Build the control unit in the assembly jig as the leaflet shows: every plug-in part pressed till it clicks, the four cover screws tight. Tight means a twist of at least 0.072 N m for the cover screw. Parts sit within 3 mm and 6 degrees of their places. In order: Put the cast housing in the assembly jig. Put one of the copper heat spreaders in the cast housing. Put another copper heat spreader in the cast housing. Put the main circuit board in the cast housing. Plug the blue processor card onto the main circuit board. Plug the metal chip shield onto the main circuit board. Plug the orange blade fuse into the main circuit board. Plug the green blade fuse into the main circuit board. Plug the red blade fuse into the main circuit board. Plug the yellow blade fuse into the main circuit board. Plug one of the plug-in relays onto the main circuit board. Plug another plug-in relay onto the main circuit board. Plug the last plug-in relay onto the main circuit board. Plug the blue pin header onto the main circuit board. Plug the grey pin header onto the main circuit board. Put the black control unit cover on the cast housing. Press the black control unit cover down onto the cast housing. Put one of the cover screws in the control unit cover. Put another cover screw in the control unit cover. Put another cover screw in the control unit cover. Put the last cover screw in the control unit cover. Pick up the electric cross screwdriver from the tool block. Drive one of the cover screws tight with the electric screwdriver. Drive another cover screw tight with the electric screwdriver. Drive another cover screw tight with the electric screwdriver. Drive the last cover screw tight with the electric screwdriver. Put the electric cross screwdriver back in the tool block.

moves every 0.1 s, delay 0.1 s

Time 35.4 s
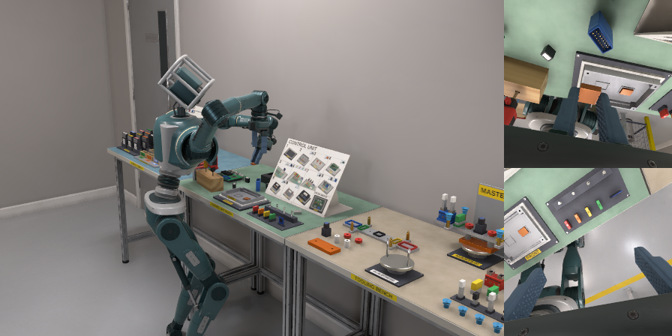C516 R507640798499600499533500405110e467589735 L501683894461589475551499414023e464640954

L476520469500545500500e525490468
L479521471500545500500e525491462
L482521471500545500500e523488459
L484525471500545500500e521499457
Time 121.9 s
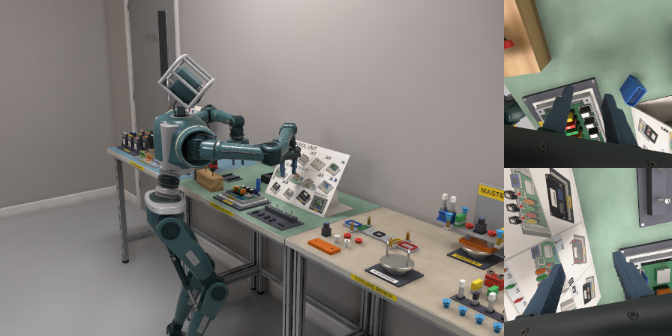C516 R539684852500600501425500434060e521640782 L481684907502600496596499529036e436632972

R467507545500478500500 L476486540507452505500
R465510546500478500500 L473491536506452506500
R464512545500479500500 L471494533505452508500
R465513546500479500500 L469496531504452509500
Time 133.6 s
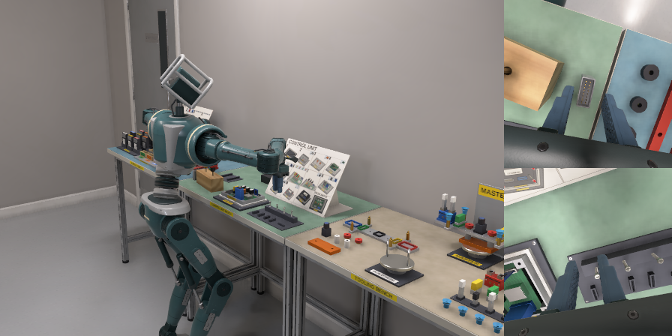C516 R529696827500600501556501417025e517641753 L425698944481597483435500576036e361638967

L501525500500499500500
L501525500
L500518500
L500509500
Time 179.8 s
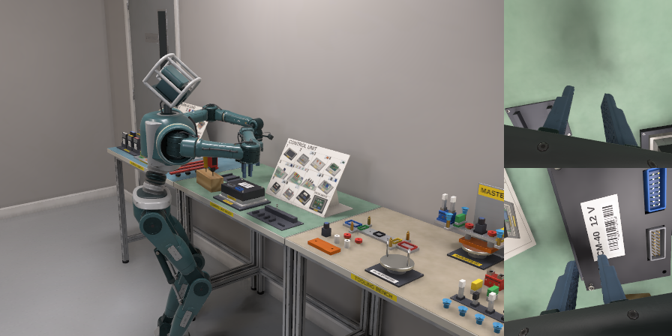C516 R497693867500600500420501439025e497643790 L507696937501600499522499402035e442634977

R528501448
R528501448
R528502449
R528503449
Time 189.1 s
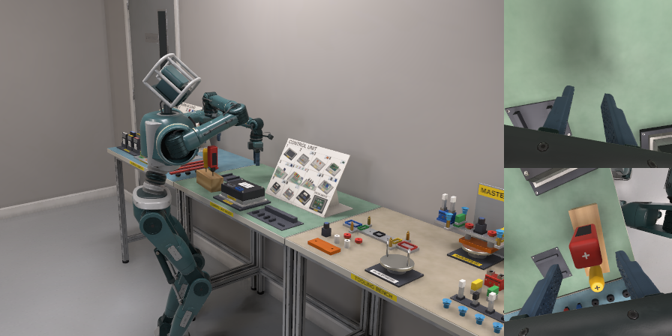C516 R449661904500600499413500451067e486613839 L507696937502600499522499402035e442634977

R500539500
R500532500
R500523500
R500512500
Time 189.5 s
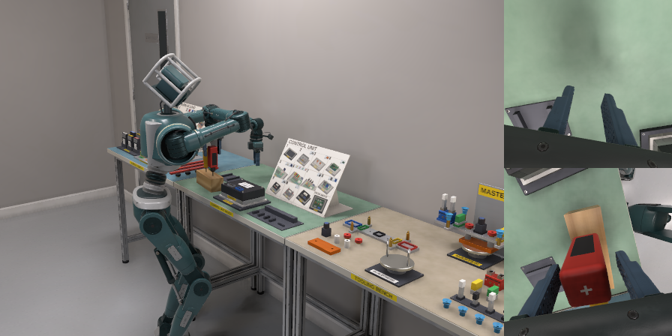C516 R449677904500600499413500450067e488620840 L507696937501600499522499402035e442634977

hold
hold
R500499500500500500460
R500500500500500500460
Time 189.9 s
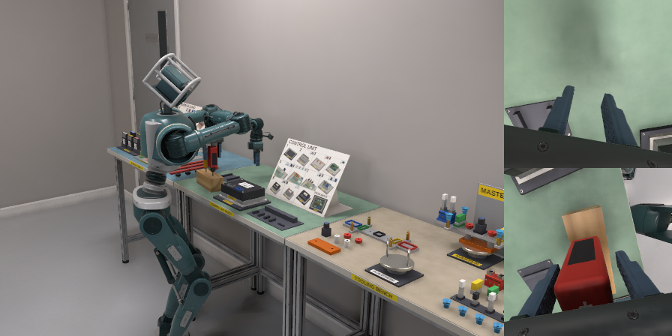C516 R449679904500600499413500450067e488620840 L507696937501600499522499402035e442634977

R500500500500500500460
R500500500500500500460
R500500500500500500460
R500500500500500500460
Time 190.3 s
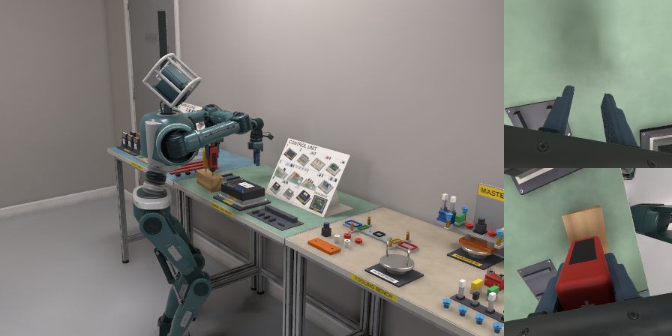C516 R449679904500600499413500450042e488620840 L507696937501600499522499402035e442634977

R500500500500500500490
R500500500500500500490
R500500500500500500490
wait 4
R500493499
R500484499500501499500
R500473500
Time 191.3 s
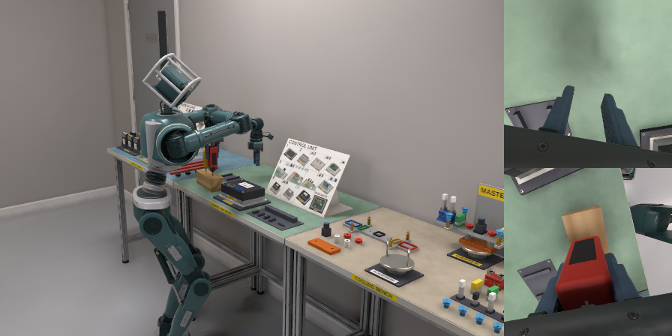C516 R449677904500600500413500450042e488619840 L507696937501600499522499402035e442634977

R500465500
R500460500
R502459499500501500500
R512471494500506500500
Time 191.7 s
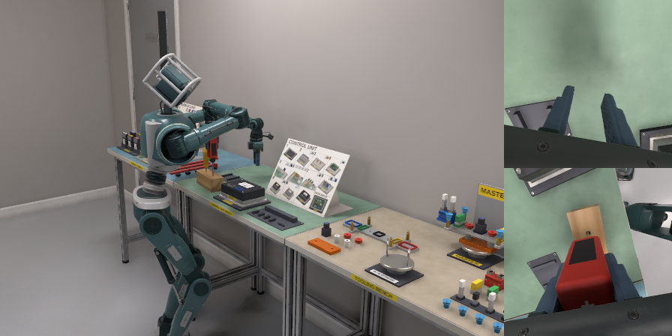C516 R449662904501600499413501451042e486611839 L507696937501600499522499402035e442634977

R524486487500512500500
R537495480500518500500
R545498476500521500500
R547500475500522500500
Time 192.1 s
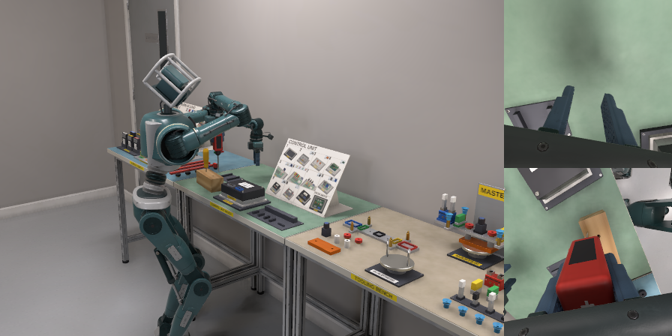C516 R461656897501600499404501471042e490610827 L507696937501600499522499402035e442634977

R547500475500522500500
R546500476500522500500
R542500478500521500500
R528502485500514500500
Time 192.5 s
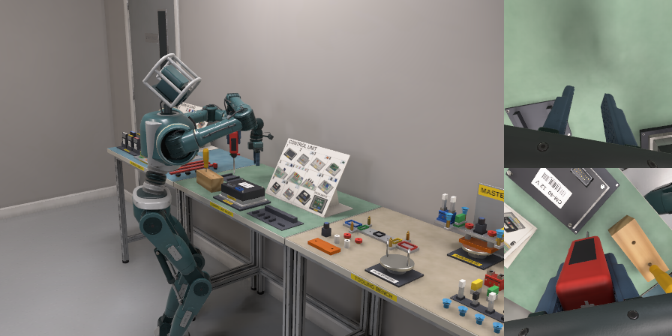C516 R482656887500600500400500504042e494612813 L507696937501600499522499402035e442634977

R512504493500506499500
R503503498500502499500
R500501500
hold
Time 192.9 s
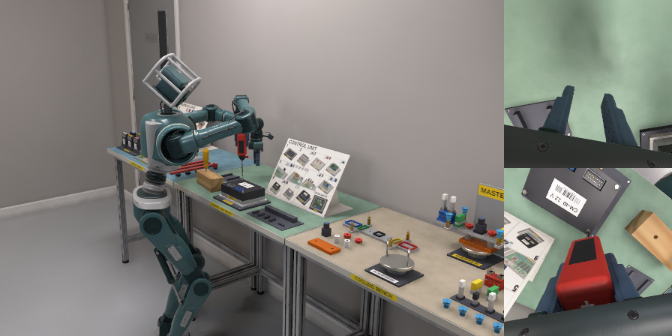C516 R487658884501600500401501514042e495613810 L507696937501600499522499402035e442634977

hold
hold
R499503501
R499508502
R499511501
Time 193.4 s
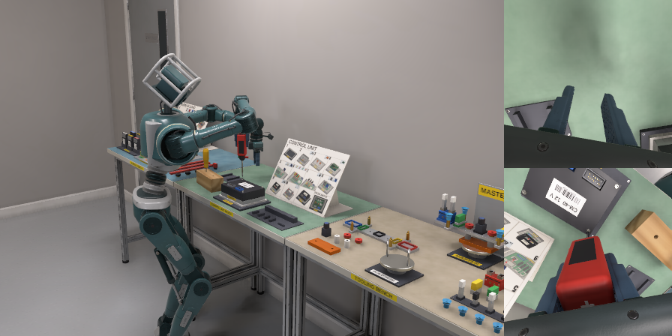C516 R487659884501600500401501514042e495614810 L507696937501600499522499402035e442634977

R500511500
R500511500
hold
R501510500
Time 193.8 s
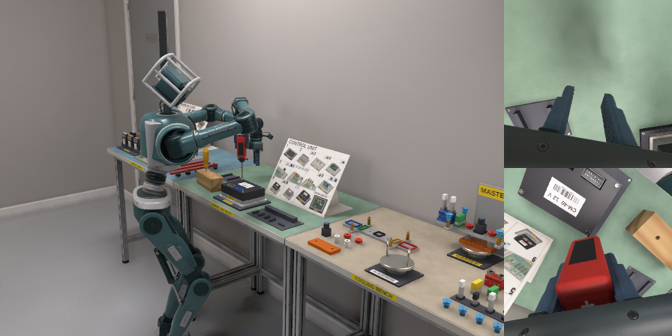C516 R487660884502600500401502514042e495614811 L506696937502600499522499402035e442634977

hold
R501509500
hold
hold
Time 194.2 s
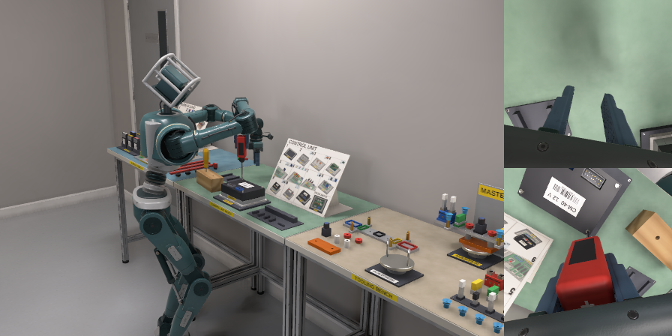C516 R487660884501600500401501514042e495614811 L506696937502600499522499402035e442634977

hold
hold
hold
hold
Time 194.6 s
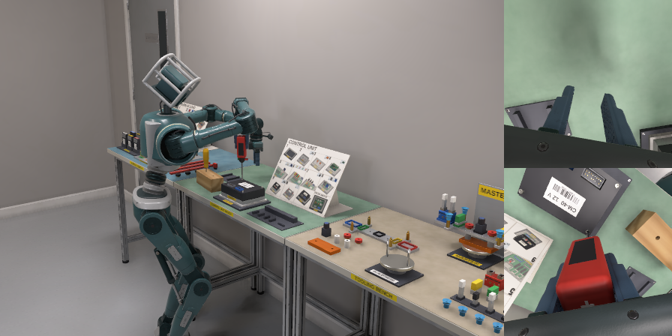C516 R487660884501600500401501514042e495614811 L507696937502600499522499402035e442634977

R500509500
hold
hold
hold
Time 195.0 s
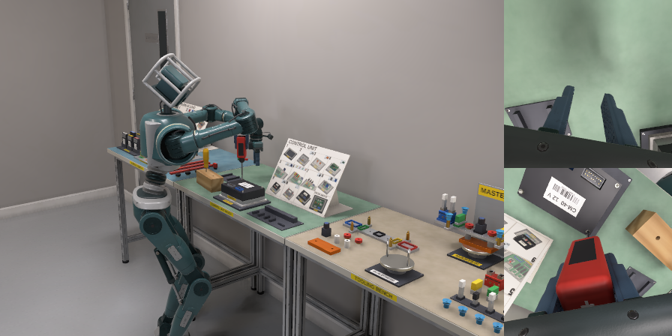C516 R487661884501600500401501514042e495614811 L507696937502600499522499402035e442634977

R501509500
hold
hold
hold
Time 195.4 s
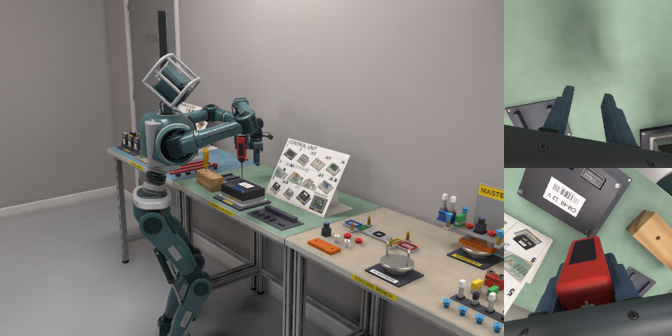C516 R487661884501600500401501514042e495614811 L506696937502600499522499402035e442634977

R500509500
hold
hold
R501509500
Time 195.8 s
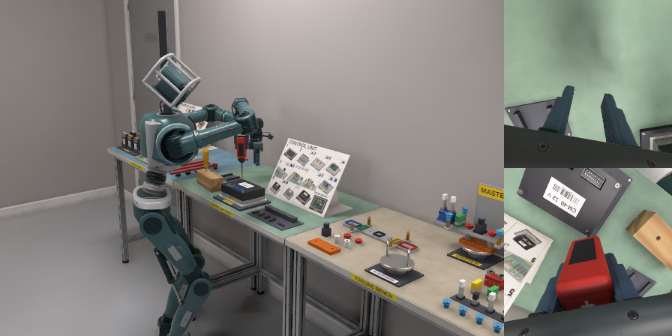C516 R487661884501600500401501514042e495614811 L507696937502600499522499402035e442634977

hold
hold
R500509500
R501509500
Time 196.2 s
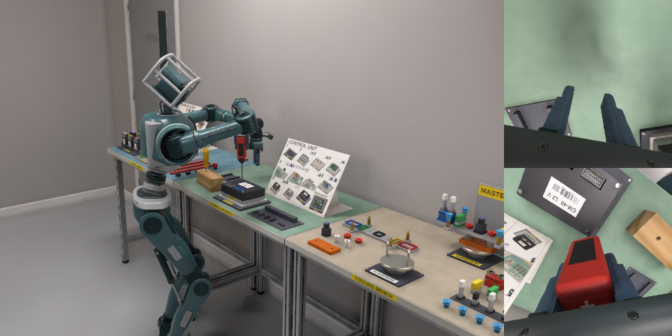C516 R487661885501600500401501513042e495614811 L507696937502600499522499402035e442634977

R501509499500502501500
hold
hold
hold
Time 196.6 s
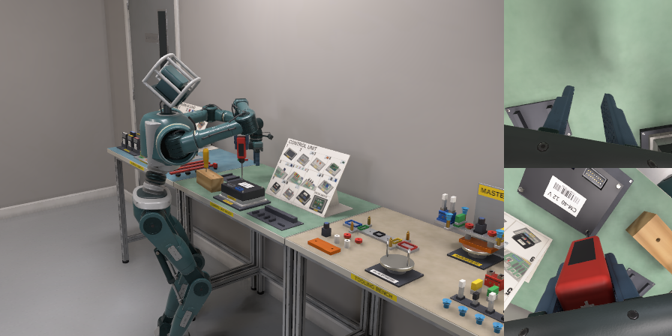C516 R487661885501600500401501512042e495615811 L507696937502600499522499402035e442634977

hold
hold
R501510500
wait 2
R500506500500500501500
R500502500500497501500
R500494500
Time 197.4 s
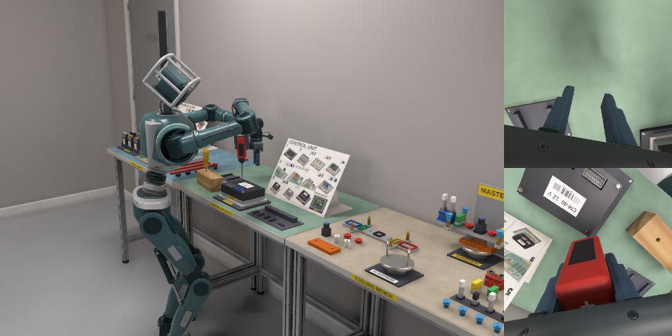C516 R487661885501600500401501511042e495615811 L507696937502600499522499402035e442634977

R501485499
R505483493
R510488486
R520495473500501500500
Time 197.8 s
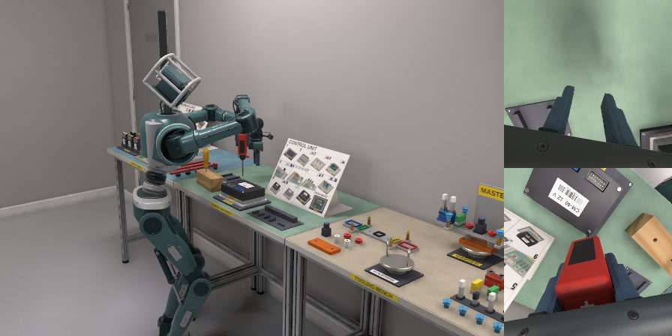C516 R489656882500600500400500509042e495613808 L507696937502600499522499402035e442634977

R529498462
R533500457500501500500
R532500457499502500500
R531500458
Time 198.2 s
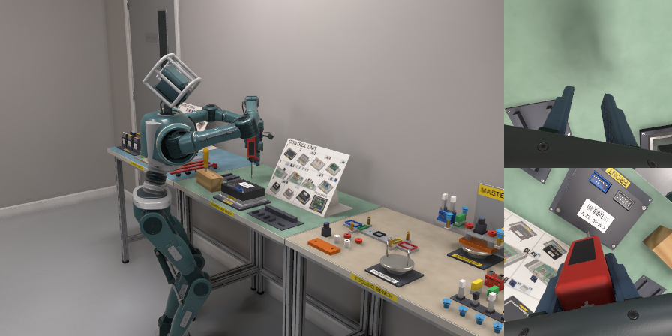C516 R503656864500600500401500512042e495616791 L507696937501600499522499402035e442634977

R528500462499501500500
R519503475500501500500
R509505489
R503503497
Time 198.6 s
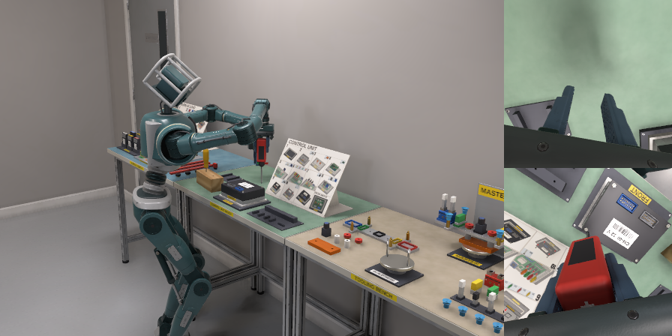C516 R511657853500600500401500513042e494619782 L507696937501600499522499402035e442634977

hold
hold
R499500500
R499503500
R500508500
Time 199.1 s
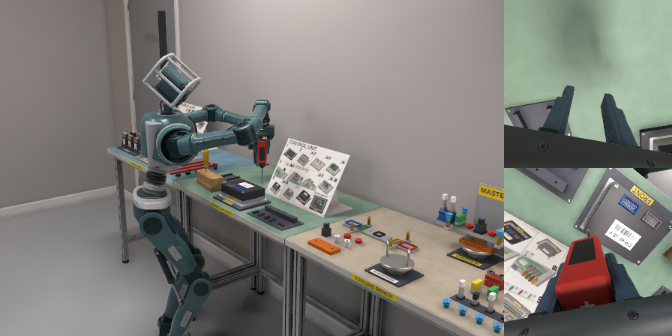C516 R511658853500600500401500513042e494619781 L507696937501600499522499402035e442634977

R500511500
R500511500
R500511500
hold
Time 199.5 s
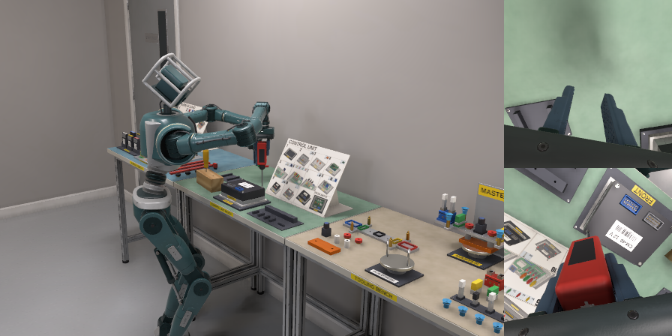C516 R511660853501600500401501513042e494620781 L506696937502600499522499402035e442634977

hold
R501510500
hold
hold
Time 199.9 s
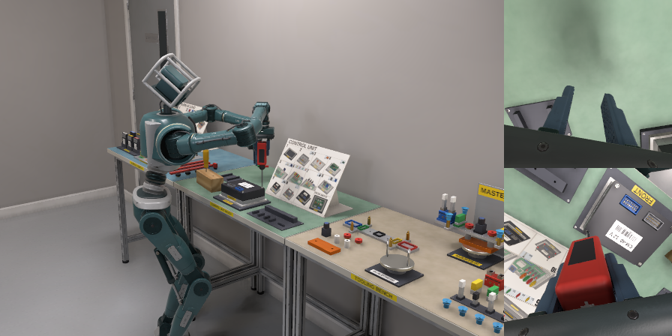C516 R511660853500600500401500513042e494620781 L506696937502600499522499402035e442634977

hold
R500509500
hold
hold
